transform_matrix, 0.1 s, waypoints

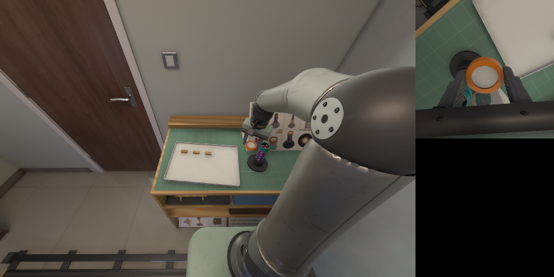R 434 -57 210, 0 0 -100, 51 86 0, 50. Camera 13 149 690, 69 -1 -72, -1 -100 0
matrix: -0.863 0.505 -0.003 0.434 0.505 0.863 0.005 -0.057 0.005 0.003 -1.000 0.210; gripper: 0.050

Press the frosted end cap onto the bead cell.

matrix: -0.860 0.510 0.001 0.457 0.510 0.860 0.000 -0.121 -0.001 0.001 -1.000 0.212; gripper: 0.040
